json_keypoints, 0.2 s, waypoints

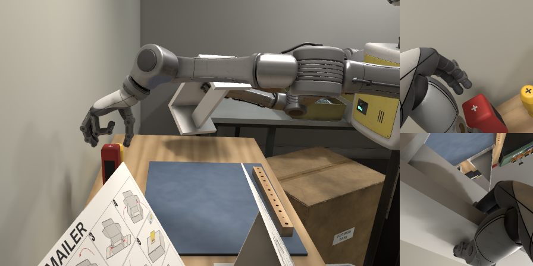R 613 -347 272, 86 43 26, -30 85 -42, 10, tips 16 35 134, 23 60 134, 7 63 135, -10 66 131. L 907 158 243, 1 -8 -100, -100 7 -1, 62, tips 12 -12 134, 26 -90 135, 7 -90 136, -11 -43 71. Base. Camera 805 1023 590, -13 -93 -35, -99 12 6
{"right": {"points": [509.8, -398.8, 241.2, 618.0, -359.7, 278.6, 608.8, -333.8, 265.8], "thumb": [16.0, 35.2, 134.1], "index": [23.0, 60.0, 133.8], "middle": [7.5, 63.5, 135.0], "ring": [-10.3, 66.0, 130.8]}, "left": {"points": [906.3, 167.4, 363.0, 866.5, 160.6, 242.8, 948.2, 154.8, 244.0], "thumb": [12.3, -12.0, 133.8], "index": [25.7, -90.3, 135.4], "middle": [7.2, -90.1, 135.5], "ring": [-11.0, -43.1, 71.4]}, "base": [0.0, 0.0, 0.000]}

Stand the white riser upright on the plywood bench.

{"right": {"points": [516.3, -414.1, 227.6, 616.0, -359.6, 267.5, 609.6, -343.9, 256.9], "thumb": [19.0, 81.9, 109.1], "index": [21.3, 40.6, 124.8], "middle": [6.0, 51.0, 129.3], "ring": [-11.0, 54.7, 126.0]}, "left": {"points": [906.2, 169.6, 362.8, 866.1, 161.6, 242.6, 949.0, 155.1, 244.2], "thumb": [12.4, -10.8, 133.6], "middle": [7.3, -90.1, 135.5], "ring": [-10.9, -43.2, 70.5]}, "base": [-0.1, -0.1, 0.000]}
